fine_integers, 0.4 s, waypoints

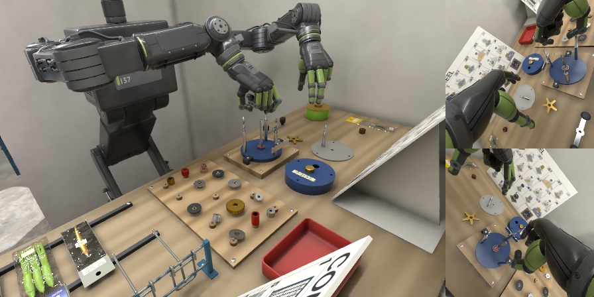R 495 134 148, 0 0 -100, 94 35 0, 16, tips 16 25 106, 17 69 108, 6 44 74, -10 40 66, -22 39 60. L 525 317 163, -1 1 -100, -80 59 1, 96, tips 15 11 123, 24 -104 124, 6 -105 125, -10 -40 66, -22 -39 60. Base. Camera 919 -343 408, -67 55 -49, 66 75 -7
49531,13416,14779,17875,25830,1,1650,1648,2519,10599,1718,6944,10786,602,4393,7420,-986,4041,6616,-2158,3939,5957,52502,31670,16304,14121,-28013,-171,9600,1517,1115,12309,2408,-10442,12435,592,-10544,12527,-1006,-4014,6605,-2179,-3920,5984,0,0,0

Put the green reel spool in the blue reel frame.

53099,2906,17370,17080,26414,83,1636,1646,2511,10600,1715,6934,10786,599,4392,7409,-988,4035,6540,-2116,3950,5901,47383,46237,11059,18329,-25438,-217,9600,1507,1200,12308,2419,-10454,12429,593,-10517,12530,-1006,-4012,6587,-2155,-3934,5982,2,15,3
